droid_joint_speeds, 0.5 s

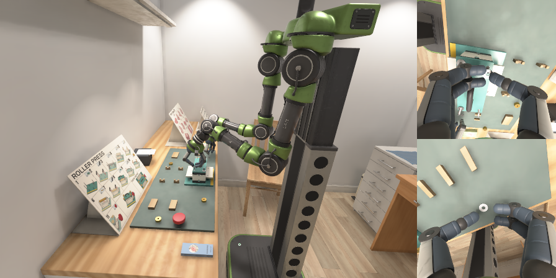R joints 30 -7 103 40 -99 88, 402 -325 888, 0 0 -100, -38 -92 0, 22, tips 0 -20 130, 12 19 131, -12 19 131. L joints -34 1 108 -25 -77 -143, 470 14 972, 1 1 -100, 100 8 1, 4, tips 0 13 129, 12 -9 131, -12 -8 131. Torso joints 750. Base. Camera 377 961 1510, 3 -93 -37, -100 -4 3

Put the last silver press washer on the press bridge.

[0.00, 0.00, 0.00, 0.00, 0.00, 0.00, 0.82, 0.000, 0.000, 0.000, 0.000, 0.000, 0.000, 0.000, 0.000, 0.000, 0.00, -0.01, -0.03, 0.00, 0.03, 0.01, 1.00, 0.000, 0.000, 0.000, 0.000, 0.000, 0.000, 0.000, 0.000, 0.000, 0.000, 0.000, 0.000, 0.000]
